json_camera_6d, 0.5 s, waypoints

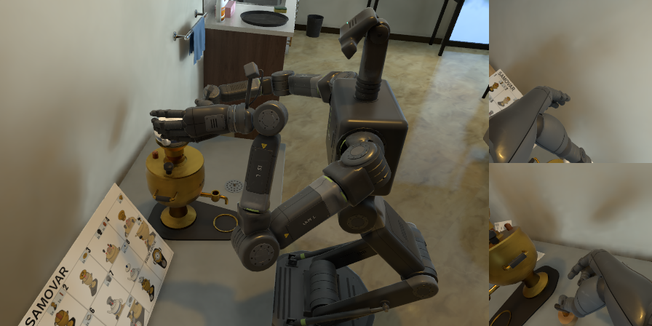R -205 -87 1373, 14 93 -34, -98 8 -20, 19, tips 15 23 125, 15 71 125, 6 43 74, -10 40 66, -22 39 59. L -153 -124 830, -66 -27 70, 74 -36 57, 96, tips 15 12 123, 21 -106 124, 4 -106 125, -13 -107 122, -28 -104 102. Base. Camera 921, 6 -80 -60
{"right": {"position": [-0.205, -0.087, 1.373], "rotation": [0.164, -0.356, -0.920, -0.976, 0.076, -0.203], "gripper": 0.019, "thumb": [0.015, 0.023, 0.125], "index": [0.015, 0.071, 0.125], "middle": [0.006, 0.043, 0.074], "ring": [-0.010, 0.040, 0.066], "little": [-0.022, 0.039, 0.059]}, "left": {"position": [-0.153, -0.124, 0.830], "rotation": [-0.097, -0.892, -0.441, 0.742, -0.360, 0.565], "gripper": 0.096, "thumb": [0.015, 0.012, 0.123], "index": [0.021, -0.106, 0.124], "middle": [0.004, -0.106, 0.125], "ring": [-0.013, -0.107, 0.122], "little": [-0.028, -0.104, 0.102]}, "base": [0.000, 0.000, 0.000]}

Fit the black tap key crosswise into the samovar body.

{"right": {"position": [-0.203, -0.047, 1.424], "rotation": [0.140, -0.375, -0.916, -0.983, 0.059, -0.174], "gripper": 0.019, "thumb": [0.015, 0.023, 0.125], "index": [0.015, 0.071, 0.125], "middle": [0.006, 0.043, 0.074], "ring": [-0.010, 0.040, 0.066], "little": [-0.021, 0.039, 0.060]}, "left": {"position": [-0.153, -0.124, 0.830], "rotation": [-0.097, -0.892, -0.441, 0.742, -0.360, 0.565], "gripper": 0.096, "thumb": [0.015, 0.012, 0.123], "index": [0.021, -0.106, 0.124], "middle": [0.004, -0.106, 0.125], "ring": [-0.013, -0.107, 0.122], "little": [-0.028, -0.104, 0.102]}, "base": [0.000, 0.000, 0.000]}
